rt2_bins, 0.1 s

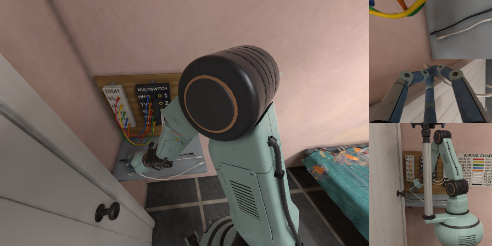R 418 287 987, 48 59 -66, -71 -19 -68, 0, tips 0 -2 143, 9 3 146, -9 3 146. Base. Head -25 43. Camera 47 176 1544, 66 -31 -69, -42 -91 0

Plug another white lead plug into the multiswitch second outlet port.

0 128 114 140 133 133 120 188 128 128 128 128 128 128 128 128 128 128 128 128 128 128
